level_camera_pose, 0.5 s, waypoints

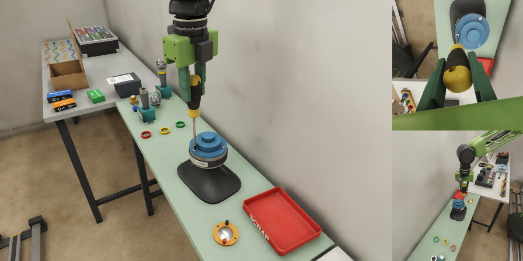R -12 252 500, 0 100 0, 71 0 71, 33. Base. Camera 530, -1 57 82, 100 2 0
R497563375500600500571500571033 B500500500

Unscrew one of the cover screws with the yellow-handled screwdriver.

R497565375500600500497500600000
